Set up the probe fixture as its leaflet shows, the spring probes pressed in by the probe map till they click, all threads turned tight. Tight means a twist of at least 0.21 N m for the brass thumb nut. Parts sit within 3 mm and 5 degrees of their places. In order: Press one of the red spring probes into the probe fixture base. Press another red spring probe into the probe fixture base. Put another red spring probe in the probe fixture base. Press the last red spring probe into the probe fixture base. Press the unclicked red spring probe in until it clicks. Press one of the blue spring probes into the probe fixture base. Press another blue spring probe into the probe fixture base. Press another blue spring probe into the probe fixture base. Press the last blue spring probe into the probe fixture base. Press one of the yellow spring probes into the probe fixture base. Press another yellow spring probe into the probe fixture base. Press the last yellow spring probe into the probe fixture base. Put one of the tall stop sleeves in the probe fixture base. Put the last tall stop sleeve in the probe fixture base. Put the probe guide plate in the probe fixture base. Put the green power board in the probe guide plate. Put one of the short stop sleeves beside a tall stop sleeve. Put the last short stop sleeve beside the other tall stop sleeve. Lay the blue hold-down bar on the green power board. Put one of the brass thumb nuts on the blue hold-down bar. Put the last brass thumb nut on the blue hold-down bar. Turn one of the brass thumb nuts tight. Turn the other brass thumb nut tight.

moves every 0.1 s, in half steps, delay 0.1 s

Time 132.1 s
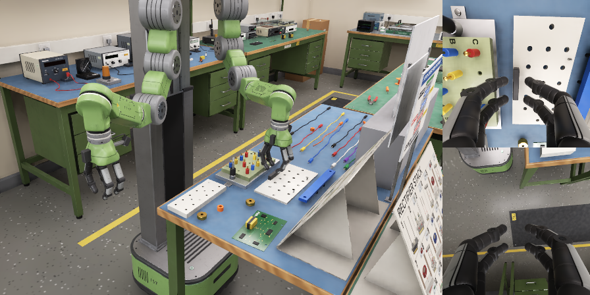C525 R424637469500600500577500436029t519477647i518522647m482523647r482477647e443602538 L552655543500600500580500440026t519521647i518479646m482479646r482521646e523594615

L503534500t500492498i500508498m500508498r500492498
L500536500t500497499i500501500m500502500r500499500
L500524500t500496498i500506498m500506498r500494498
L500512503t500502501i500499501m500498501r500502501
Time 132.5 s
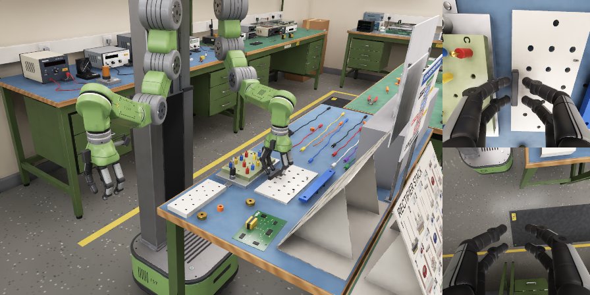C525 R424637469500600500577500436029t519477647i518522647m482523647r482477647e443602538 L553660542500600500581500441017t519516646i518483645m482483645r482517645e523595614

Li500499501r500501501
L500498503
Lt500502501
Lt500498500i500502500m500502500r500498500
